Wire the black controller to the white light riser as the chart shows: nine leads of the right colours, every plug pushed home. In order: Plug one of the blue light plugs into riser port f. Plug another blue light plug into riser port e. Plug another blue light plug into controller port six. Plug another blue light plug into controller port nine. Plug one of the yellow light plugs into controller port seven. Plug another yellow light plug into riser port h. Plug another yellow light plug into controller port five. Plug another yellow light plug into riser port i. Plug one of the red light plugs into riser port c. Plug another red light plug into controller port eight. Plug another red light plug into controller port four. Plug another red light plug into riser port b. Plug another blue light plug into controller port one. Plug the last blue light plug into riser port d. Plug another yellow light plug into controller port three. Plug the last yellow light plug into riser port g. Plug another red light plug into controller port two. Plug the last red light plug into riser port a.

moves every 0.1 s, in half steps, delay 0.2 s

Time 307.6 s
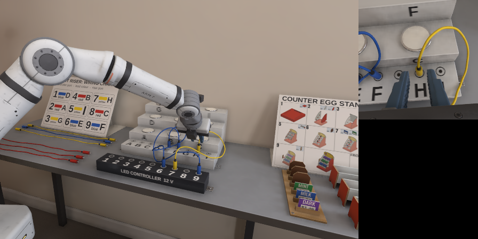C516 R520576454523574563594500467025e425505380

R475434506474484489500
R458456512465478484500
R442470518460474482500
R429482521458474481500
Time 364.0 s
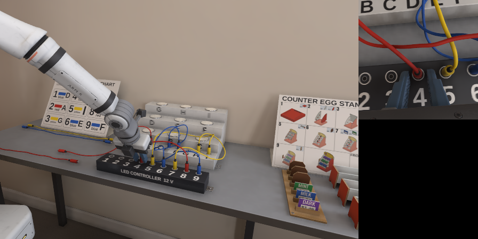C516 R469594434517585550594501467024e395486369

R491438476
R495414482
R497400492499502502500
R494400499496506509500
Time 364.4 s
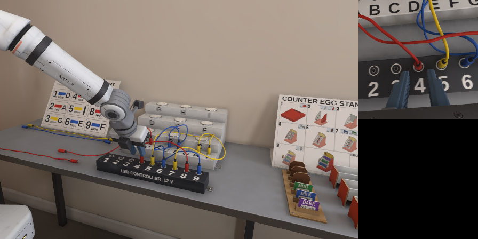C516 R467581430517585550594500467024e387483363

R485414504490512517500
R474438510486520527500
R460462515483526534500
R446482522478530539500
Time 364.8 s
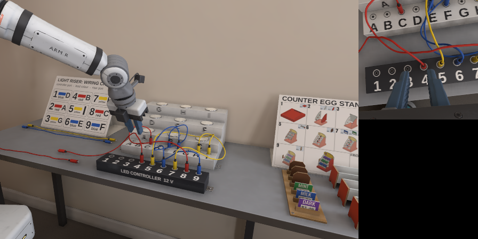C516 R464563430511589544590509458024e381481361

R435494528478530540500
R426504533479530541500
R420510537479532541500
R414516540479532541500
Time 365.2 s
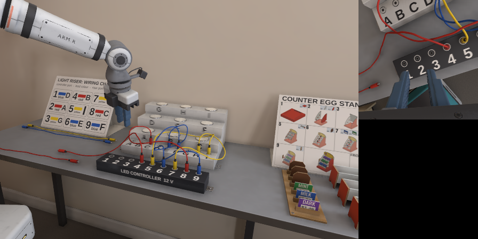C516 R451561436492596528574525437024e383482365

R411522543479530541500
R408526544479530541500
R408528544479532541500
R405532545481532542500
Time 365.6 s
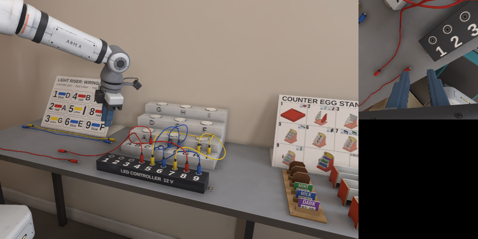C516 R432565445469594518548531418024e386484372

R406536548481530542500
R406540548479530543500
R408542549479532543500
R411546548481532542500
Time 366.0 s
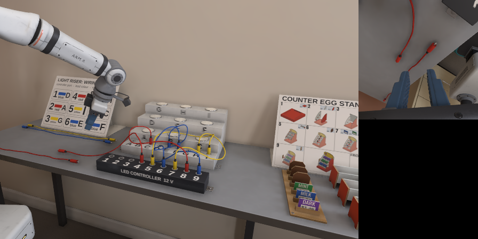C516 R412572455446583513518527405024e389487381

R413548547481532542500
R419554545479532541500
R427556542481530538500
R441558535485526533500
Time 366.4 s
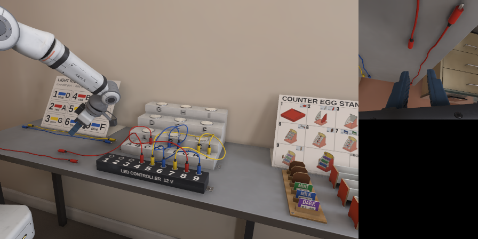C516 R393583465427566516489512401024e392492392

R456558524489520524500
R476546515493512515500
R488530508498506505500
R497514503
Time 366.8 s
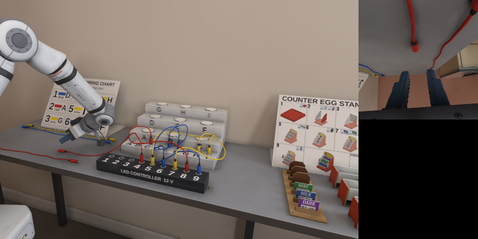C516 R383594470418554522474500403024e395498401

hold
R500500500
hold
R497502501
R492510503
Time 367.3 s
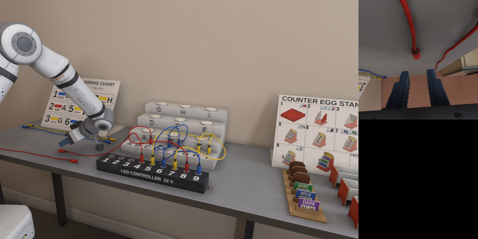C516 R383596471418553522473500404024e396499402

R486522507
R483532508501502503500
R487536505
R492530503
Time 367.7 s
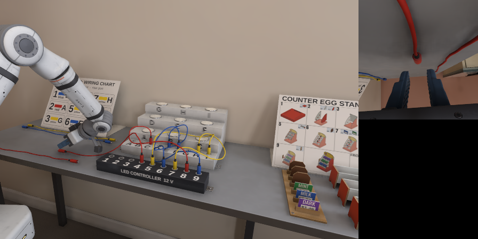C516 R380600472418553523473500404024e396501405

R497520501
R500510500
hold
hold
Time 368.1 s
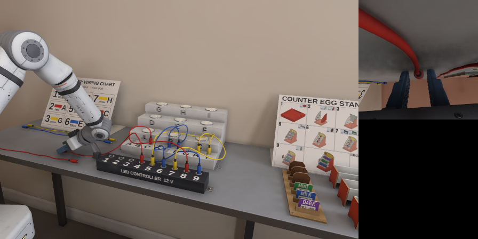C516 R379604472418552523473500404024e397503407

R500504500499500497476
hold
hold
hold
hold
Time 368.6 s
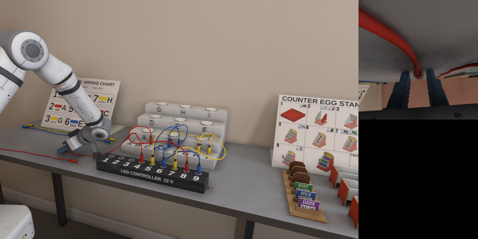C516 R379604472418552523473500404013e397503407

hold
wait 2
R502494501501500498500
R506482501502498495500
R517462501508490488500
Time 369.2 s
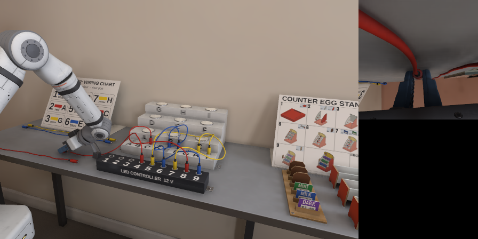C516 R379604472418553523473500404012e397502407

R530450500511484481500
R548444502515478472500
R560444503519472462500
R573444504520470461500
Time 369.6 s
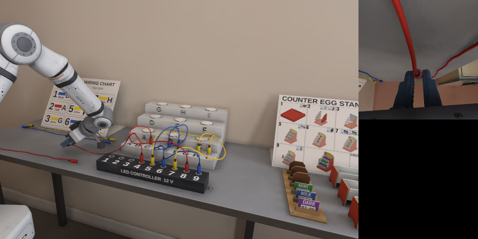C516 R387593473426565518487513402012e394498401

R579444505520470461500
R584442507520470461500
R586444508521468459500
R591446508521468459500
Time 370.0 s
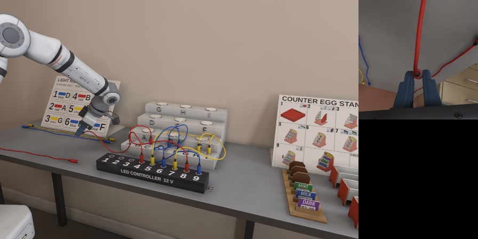C516 R402582473441580514512526404012e392494395

R593446509522470461500
R592448510522470461500
R592450510521470459500
R590454510521470459500
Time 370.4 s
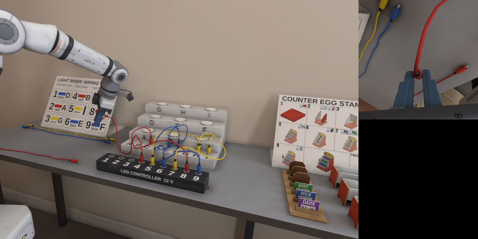C516 R425570476466592517546532417012e392492392

R589456511522470460500
R586462512522470460500
R583466511521472459500
R578474511521472459500
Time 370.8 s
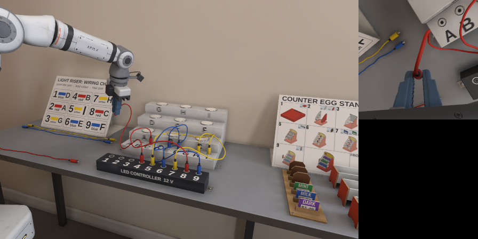C516 R444561478490596527572526435012e393492389

R571484512520470461500
R560498512522470461500
R551512509522472461500
R536538507517476468500
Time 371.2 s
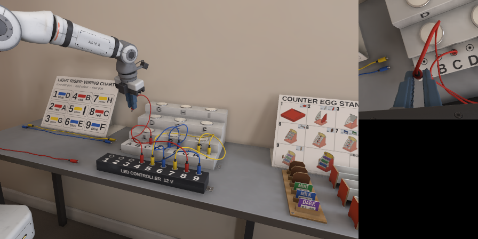C516 R457558480507592539588513454012e394490386

R522566505512482477500
R509590504508490486500
R503598499
R500592500
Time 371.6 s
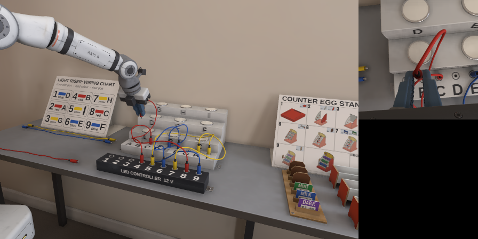C516 R463570481517585550595500467012e394490386

R499574497
R498548495
R498526495
R499512497
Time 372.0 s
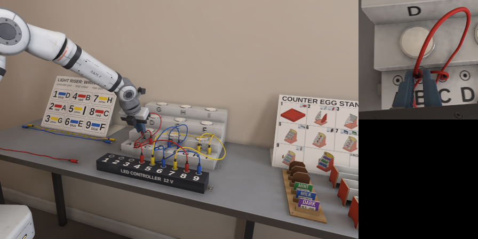C516 R463587480518585550595500468012e398493389

R499504497
hold
hold
R500508500
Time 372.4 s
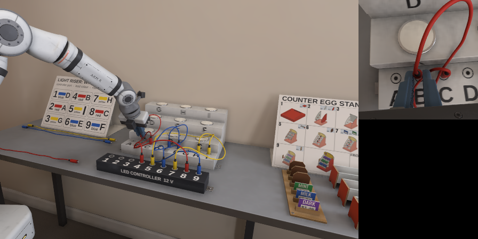C516 R462588480517585550595500467012e398493389

R501516498
R501518498
R500514500
R500516500
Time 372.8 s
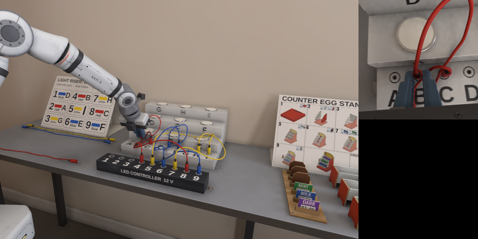C516 R463590480517585550595500467012e399494390

R500518500
R500522500
R501528498
R501526498
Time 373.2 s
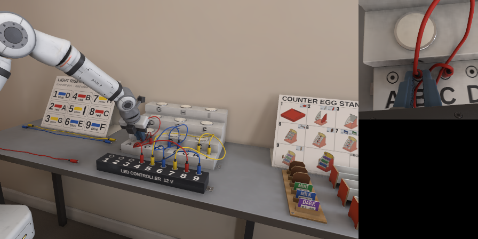C516 R463593480518584551595500467012e400495391

R500520500
R500506500
R500498500
R501496498
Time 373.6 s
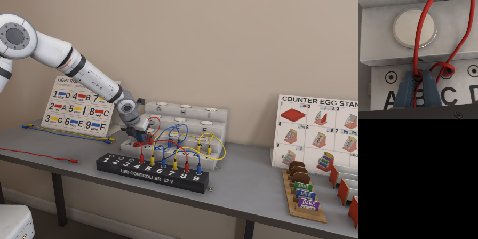C516 R463595480518584551595500467012e400495392

hold
hold
R500498500
hold
hold
